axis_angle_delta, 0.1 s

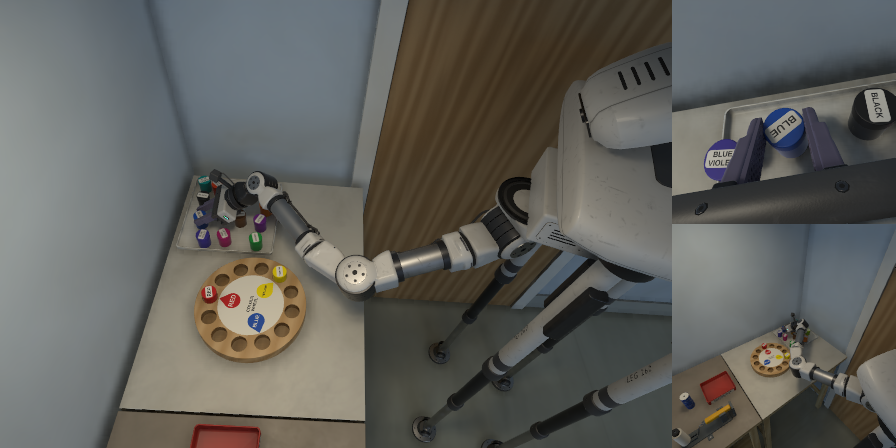R 1017 83 56, 75 30 -59, 36 -93 -2, 35. Base. Camera 483 683 1029, 14 -59 -80, -94 -33 8

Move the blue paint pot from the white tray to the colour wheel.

position: -0.6 0.4 3.8; rotation: 0.06 0.08 0.99 0.3; gripper: 2.6
